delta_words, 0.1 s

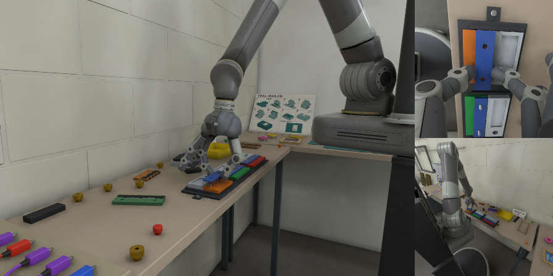R 32 229 785, -9 99 -5, -89 -6 46, 23, tips 0 -25 176, 30 100 174, 0 21 178, -30 100 174. Base. Camera 1085, 0 17 99, 100 -1 0

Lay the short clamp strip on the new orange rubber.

R down 3 away 1 tipleft 1 close 14t500504499i500500500m500493498r500500500 B500500500
